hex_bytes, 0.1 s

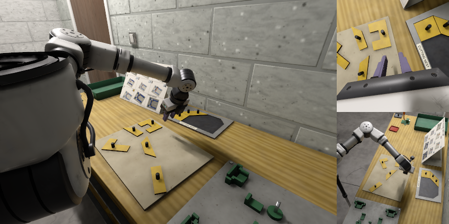R -10 381 689, -30 87 39, 79 -1 61, 32. Base. Camera 472, -1 46 89, 100 3 0

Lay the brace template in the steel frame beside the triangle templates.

7F57467F98948036E8B66800800800
